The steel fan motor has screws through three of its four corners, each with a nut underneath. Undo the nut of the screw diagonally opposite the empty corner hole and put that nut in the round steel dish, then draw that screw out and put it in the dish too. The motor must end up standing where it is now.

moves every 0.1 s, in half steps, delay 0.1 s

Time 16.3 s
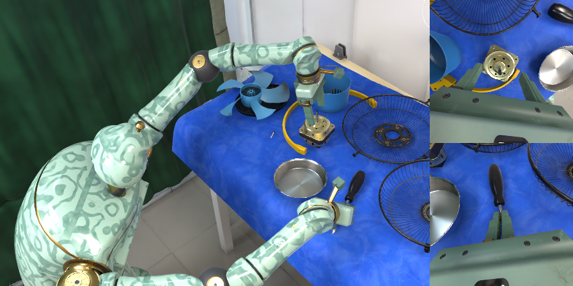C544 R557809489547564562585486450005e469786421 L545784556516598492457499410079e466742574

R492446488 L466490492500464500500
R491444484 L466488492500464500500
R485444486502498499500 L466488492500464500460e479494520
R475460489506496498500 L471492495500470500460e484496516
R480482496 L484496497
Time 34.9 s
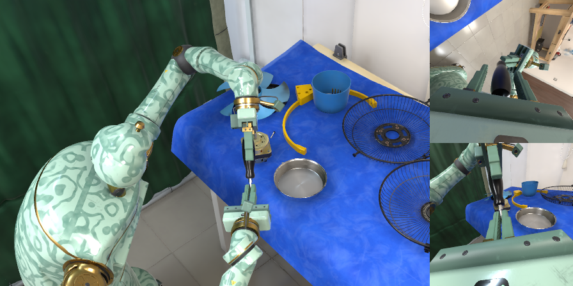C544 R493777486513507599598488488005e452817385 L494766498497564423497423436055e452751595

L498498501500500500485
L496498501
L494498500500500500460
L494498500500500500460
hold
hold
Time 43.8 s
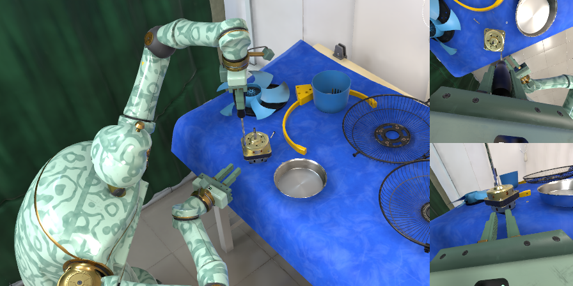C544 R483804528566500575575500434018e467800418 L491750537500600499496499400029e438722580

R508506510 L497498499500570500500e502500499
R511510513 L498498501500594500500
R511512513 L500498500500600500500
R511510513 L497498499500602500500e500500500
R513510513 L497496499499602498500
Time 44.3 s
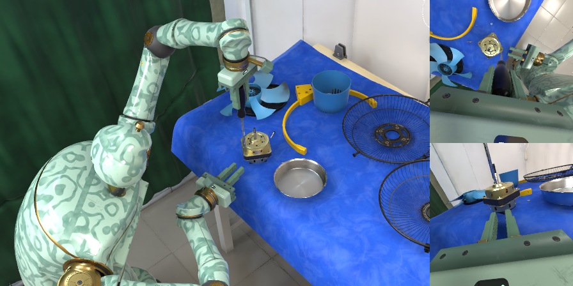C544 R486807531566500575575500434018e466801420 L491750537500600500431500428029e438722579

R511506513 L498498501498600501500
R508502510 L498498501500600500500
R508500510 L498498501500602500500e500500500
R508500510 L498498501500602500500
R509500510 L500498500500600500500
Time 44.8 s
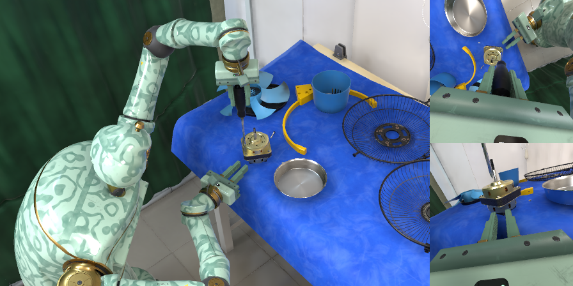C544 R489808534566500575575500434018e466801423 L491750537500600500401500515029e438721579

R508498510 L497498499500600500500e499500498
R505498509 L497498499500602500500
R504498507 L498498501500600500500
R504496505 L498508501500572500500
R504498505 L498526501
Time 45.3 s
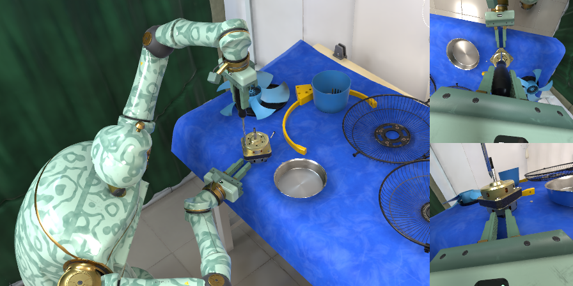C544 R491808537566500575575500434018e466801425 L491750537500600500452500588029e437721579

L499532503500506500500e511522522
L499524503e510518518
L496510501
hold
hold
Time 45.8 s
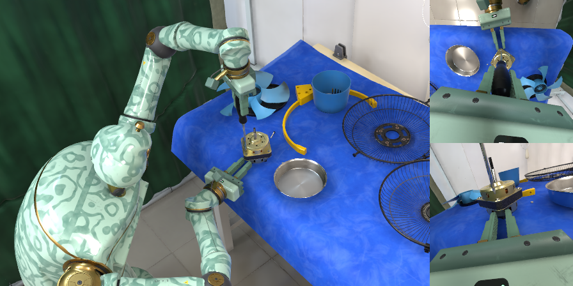C544 R492808537566500575575500434018e466800426 L490756538500600500458500591029e439724583

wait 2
L499500498
R501498502 L499502496
R501496504 L499502496
R501496504 L499502496
R501496502 L499502496
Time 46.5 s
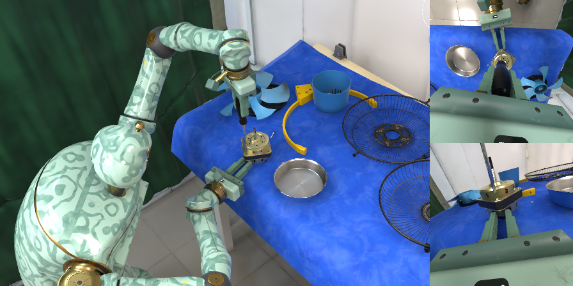C544 R492808538566500575575500434018e466800426 L491757537500600501458499591029e439725583

hold
R498496501 L497498499
R498494501
R500494500
R500494500
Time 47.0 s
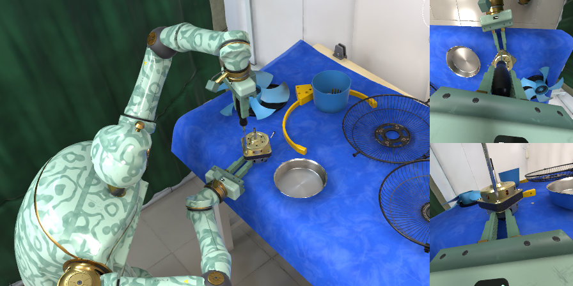C544 R492807538566500575575500434018e466800426 L491757536500600500458500591029e439725583

hold
R498498501
hold
hold
hold
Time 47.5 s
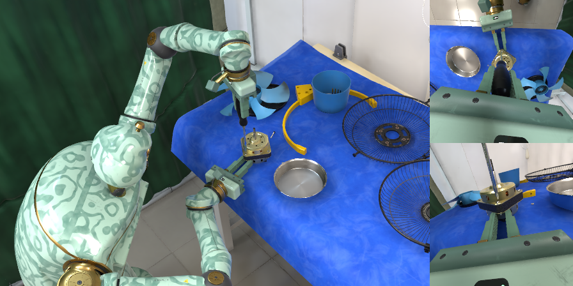C544 R492807538566500575575500434018e466799426 L491757536500600500458500591029e439725583

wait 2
R499498498500500500482
hold
L497498499
R498498501
hold
L496498501
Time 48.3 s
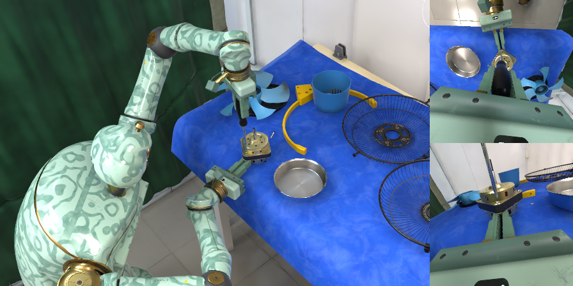C544 R492807538566500575575500434007e466799426 L491757536500600500458500591029e439725583

hold
hold
L497498499
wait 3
L497500499
hold
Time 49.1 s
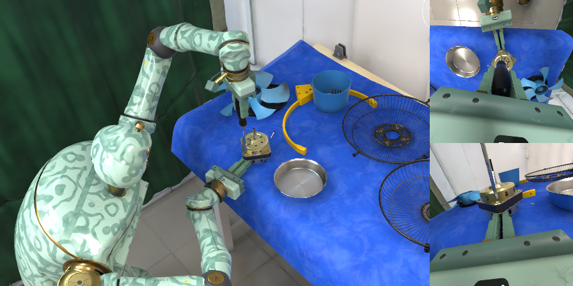C544 R492807538566500575575500434007e466799426 L490757536500600500458500591029e439725583

L497502499
L497504499
L497504499
L497506499
hold
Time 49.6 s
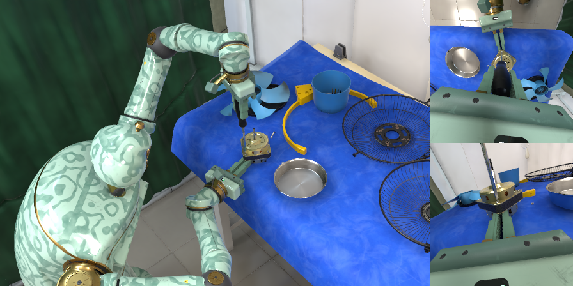C544 R492807538566501575575500434007e466799426 L490758536500600501458499591029e439725583

L498506501
hold
hold
L500502500500472500500
L500502500500442500500
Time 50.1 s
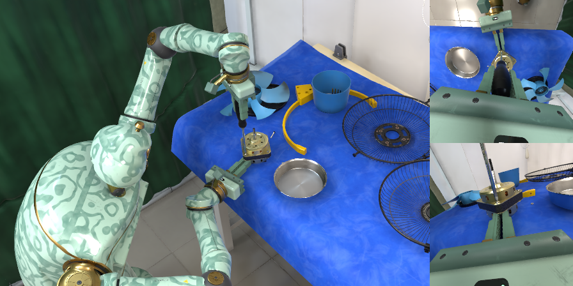C544 R492807538566501575575500434007e466799426 L490759536500600501456499590029e439725583

L500504500500430500500
L500504500500428500500e504506505
L500504500500428500500
L500504500500430500500
L500502500499430498500
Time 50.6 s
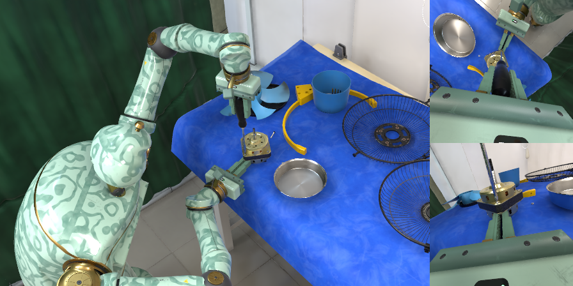C544 R492807538565501576576500435006e466799426 L490759536499600501411499545029e440725583

L498502501499426498500
L499504503500414500500e504508507
L500504500500402500500
L500504500500396500500
L500502500500396500500
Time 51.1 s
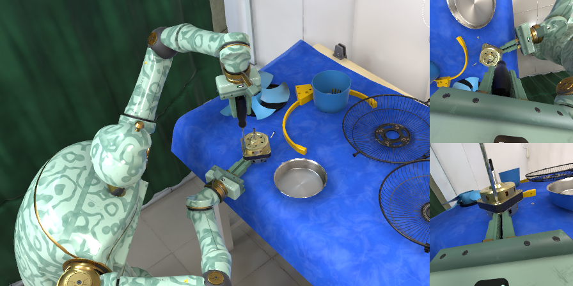C544 R492807538565501576576500435006e466799426 L490759536499600501405500470029e440725583

L499504503500396500500e502508506
L498504501499394498500
L498504501500396500500
L498502501500396500500
L498504501500396500500e504508507
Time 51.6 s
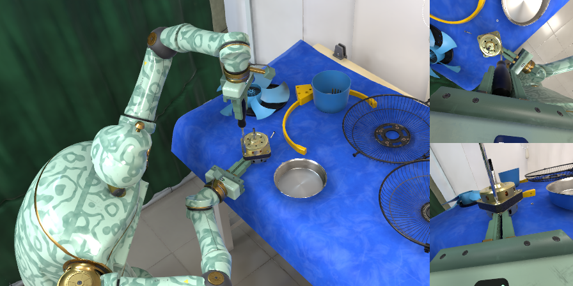C544 R492807538566501575575500434006e466799426 L490758536500600500471500404029e439725583

L498504501500396500500
L500504500498396501500
L498504501500396500500
L497504499499396498500e503506508
L497504499499398498500
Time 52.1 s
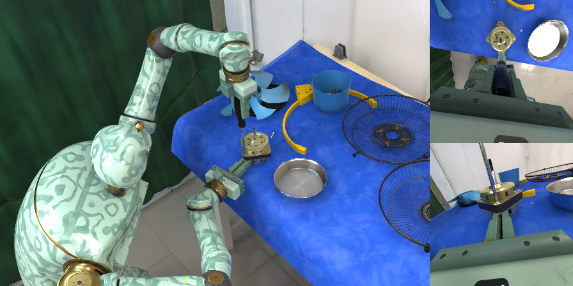C544 R492807538566501575575500434006e466799426 L490759537500600500555500416029e439726584

L498504501498396501500
L500504500498396501500e504508505
L499504498500396500500
L497504499500396500500
L497502499499396498500
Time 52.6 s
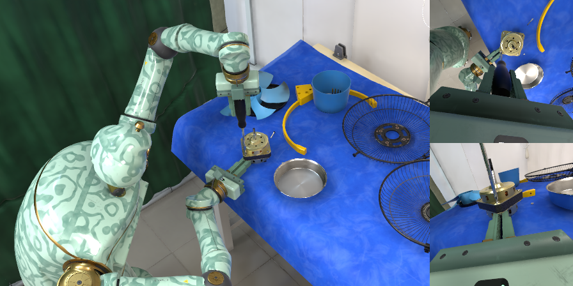C544 R492807538566501575575500434006e466799426 L490759537500600501600500506029e440726584

L498504501499396498500e504508507
L499504498500396500500
L500504500498396501500
L499504498499396498500
L499504498499404498500e506508504
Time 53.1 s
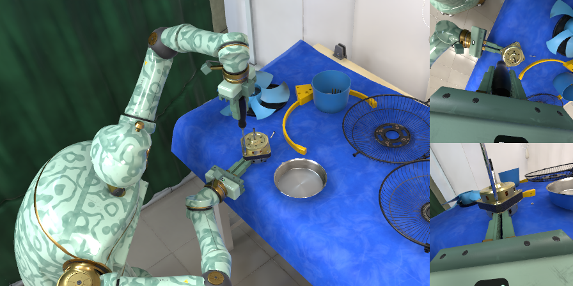C544 R492807538566501575575500434006e466799426 L490758536500600501552499586029e440726584

L500504500500440500500
L501504502498476501500
hold
hold
R500498500501500497510 L500504500500546500500
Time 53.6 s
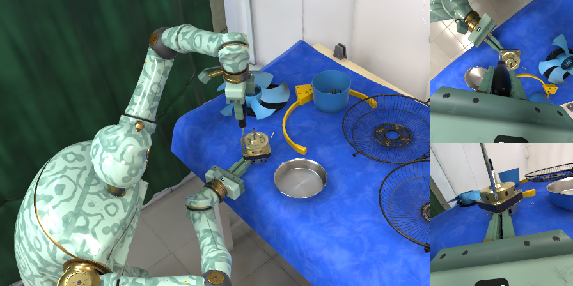C544 R492807538566501575575500434006e466799426 L490758536500600501517499598029e440727584

R498498501501500497507 L500504500500592500500
R498498501500500500500 L498504501498610501500e499504504
L499502503498612501500
L501504502498612501500
L500504500500612500500e501504504
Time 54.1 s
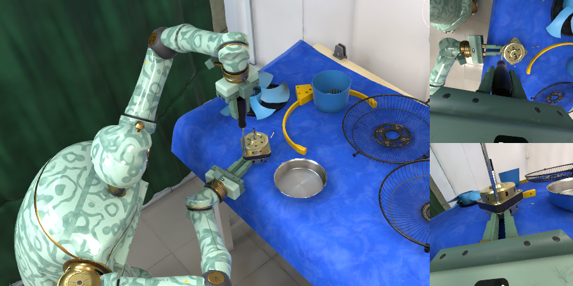C544 R492807538566500575575500434013e466800426 L490759537500600500585500552029e440726584

L500504500500612500500
L500504500498612501500
L500502500498612501500e501504504
L500502500498612501500
L500504500498612501500
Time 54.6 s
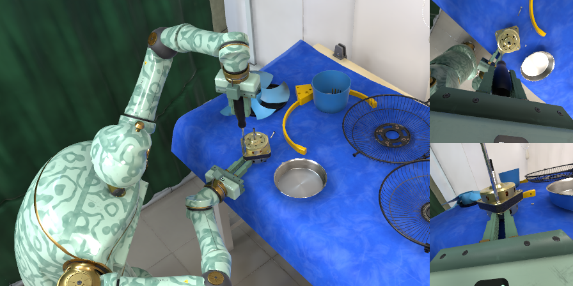C544 R492807538566500575575500434013e466799426 L490758537500600500588500453029e440726584

L500504500498610501500e501504504
L500504500498612501500
L500504500498612501500
L497502499500612500500e501504504
L497502499500612500500
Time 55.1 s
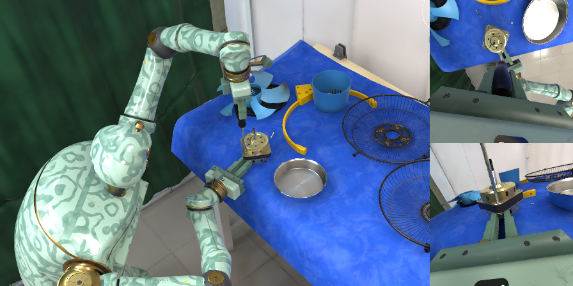C544 R492807538566500575575500434013e466799426 L490758537500600500504500400029e439726584

L499504498498612501500
L499504498498612501500
L499504498500612500500e503504501
L497502499500612500500
L498504501498612501500
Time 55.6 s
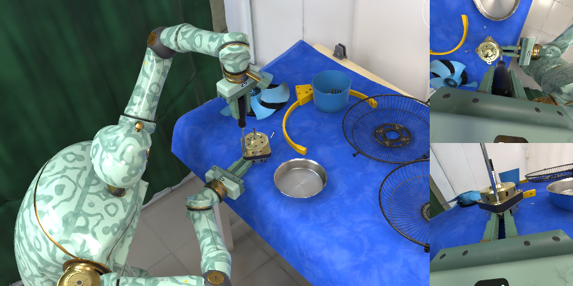C544 R492807538566500575575500434013e466799426 L490759536500600500416500446029e440725583

L497502499498612501500e503502503
L497504499500612500500
L497504499500612500500
L498504501501612502500e503504501
L500502500501612502500
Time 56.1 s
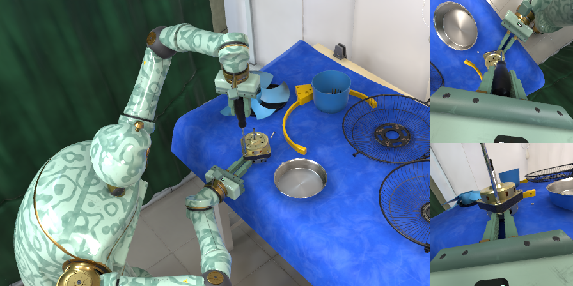C544 R492807538566500575575500434013e466799426 L490759536500600501411500545029e439725583

L500504500498612501500
R499498498500500500487 L498502501498596501500
R498498501 L498502501500520500500e503504503
L500504500500438500500
L500504500500400500500
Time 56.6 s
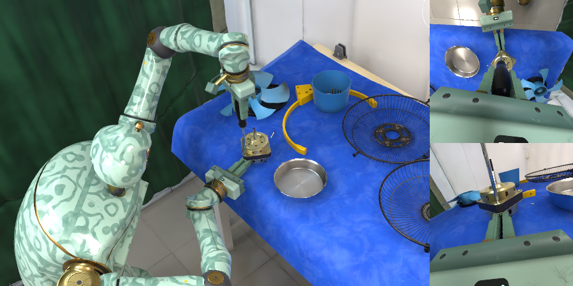C544 R492807538566500575575500434006e466799426 L490758536500600501449499586029e439725583

L500504500500392500500
L500504500500390500500e503506503
L500504500500390500500
L500504500500390500500
L500502500499388498500e504506507
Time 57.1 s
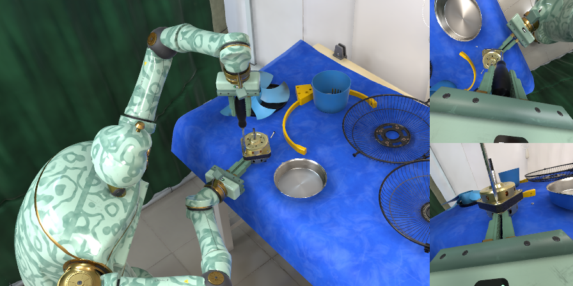C544 R492807538566501575575500434006e466800426 L490759536499600501400499504029e439725583

L500504500499390498500
L501504502500390500500
L500504500500390500500
L498504501499390498500e503508508
L498504501499390498500
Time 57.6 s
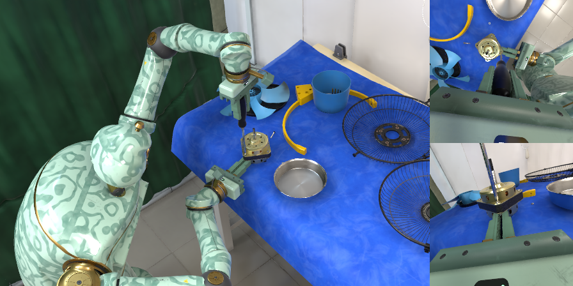C544 R492807538566500575575500434006e466799426 L491759536499600501445500416029e439725583

L499504503497390499500
L498502501500390500500e502506506
L498504501500390500500
L500504500500390500500
L498504501499390498500
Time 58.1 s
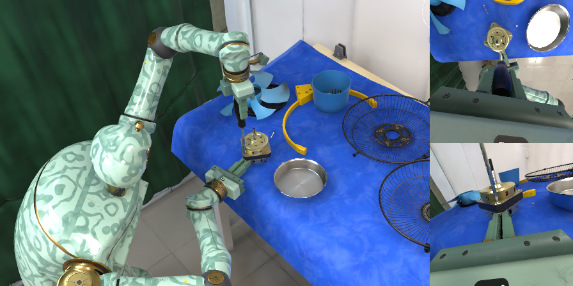C544 R492807538566501575575500434006e466799426 L490759537500600500543500410029e440726584

L497504499499390498500e503508508
L497504499500390500500
L500504500498390501500
L498504501497390499500e502508506
L497504499499390498500
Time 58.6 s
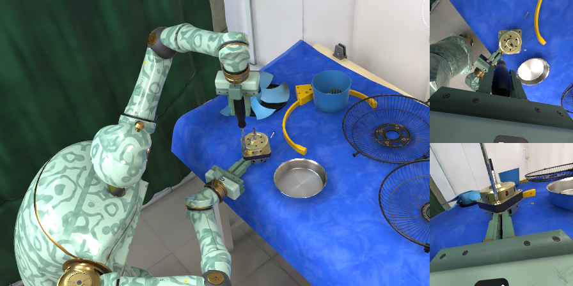C544 R492807538566501575575500434006e466799426 L490758537500600500598500479029e439726584

L499504498500390500500
L499502498500390500500e506506504
L499504498499390498500
L500504500497388499500
L500504500497396499500
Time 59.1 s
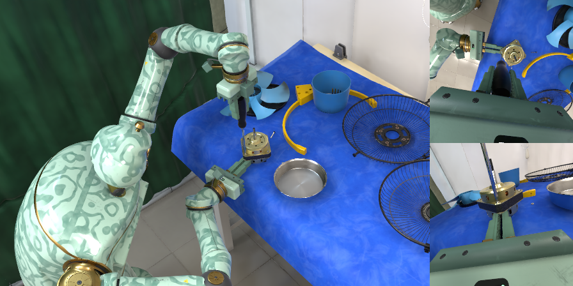C544 R492807538566501575575500434006e466799426 L490758536500600501561499579029e440726584

L500504500500436500500
L499504498500476500500
hold
hold
R500496500502500499510 L498504501497546499500e505510509
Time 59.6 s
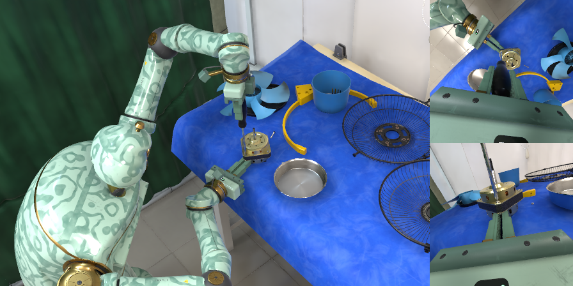C544 R492807538566501575575500434006e466799426 L490758536500600501526499597029e440726584

R500496500502500499507 L499504503498590501500
L501504502498608501500
R499498498 L500504500500610500500e501504504
L500504500500610500500
L501504502498610501500
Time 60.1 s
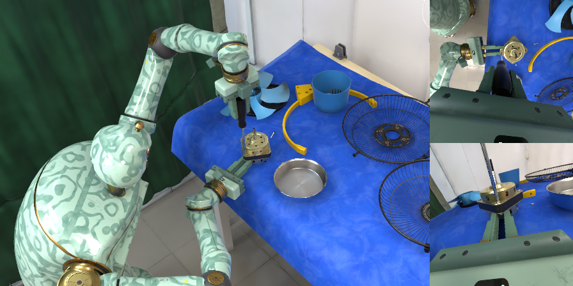C544 R492807538566500575575500434013e466800426 L490759536501600500589499545029e440726584

L500502500498610501500
L500504500500610500500e503504503
L500504500500610500500
L500504500498610501500
L500502500498610501500e501504502
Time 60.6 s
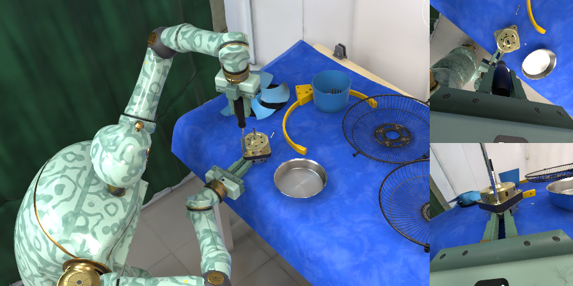C544 R492807538566500575575500434013e466800426 L490759537500600500585500448029e440726584

L500502500500610500500
L500504500498610501500
L499502498498610501500e503504503
L499504498500610500500
L499504498498610501500
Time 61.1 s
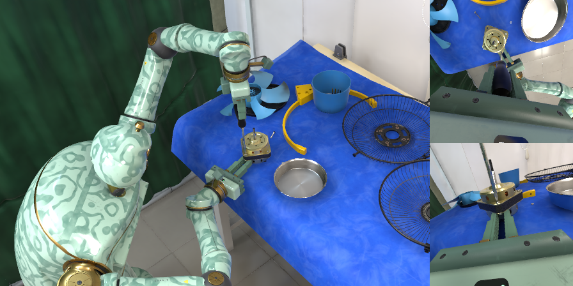C544 R492807538566500575575500434013e466800426 L490758537500600500500500400029e440726584

L497504499498612501500
L497504499498612501500e503504503
L499502498498610501500
L500504500498610501500
L497504499500610500500e503504501
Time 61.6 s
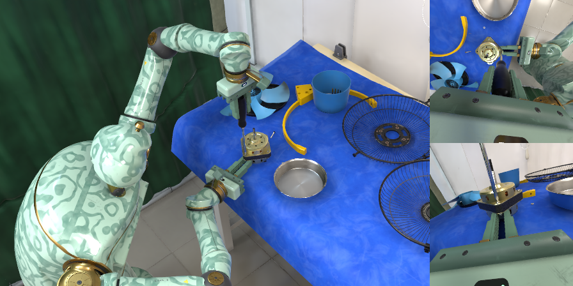C544 R492807538566500575575500434013e466800426 L491759536500600500420500440029e440725583

L497504499500610500500
L497504499498610501500
L498502501498610501500e501502504
L498502501500610500500
L498504501500610500500
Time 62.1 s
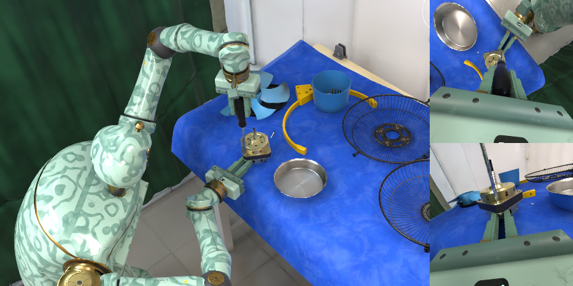C544 R492807538566500575575500434013e466800426 L490758536500600500411500546029e439725583

L497504499500610500500e503504503
R498498501500500500487 L498504501500596500500
L500504500500520500500
L500502500500438500500
L500504500500400500500e504504501
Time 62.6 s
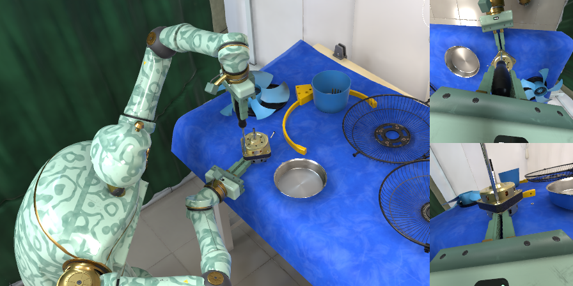C544 R492807538566500575575500434007e466800426 L490758536500600501450500586029e439725583

L500504500500390500500
L501504502500390500500
L500502500500390500500e503504503
L500504500500390500500
L501504502500390500500
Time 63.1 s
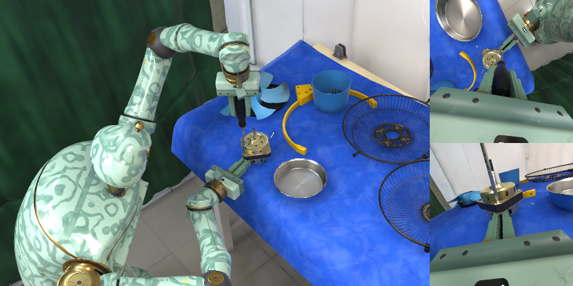C544 R492807538566500575575500434007e466800426 L490758536500600501401500514029e439725583

L500504500500390500500e502506506
L498504501500388500500
R500498500 L499504503500390500500
L498504501500390500500e502506506
L498504501500390500500
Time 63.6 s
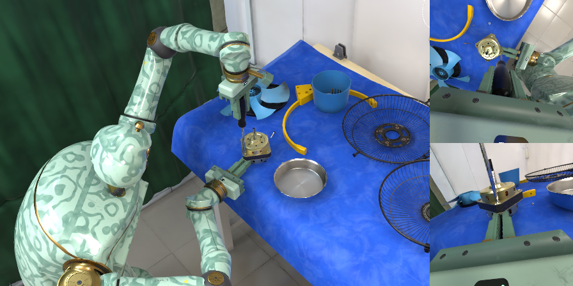C544 R492807538566500575575500434006e466800426 L490758536500600500445500416029e439725583

L498504501500390500500
L498504501500390500500e502506506
L498504501500390500500
L498504501500390500500
L498504501500390500500
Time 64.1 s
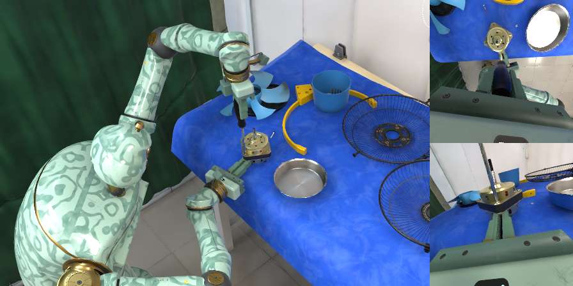C544 R492807538566500575575500434006e466800426 L490759537500600500543500410029e440726584

L497504499500390500500e504508505
L497504499500390500500
L499504498500390500500
L498502501500388500500e502506506
L498504501499390498500
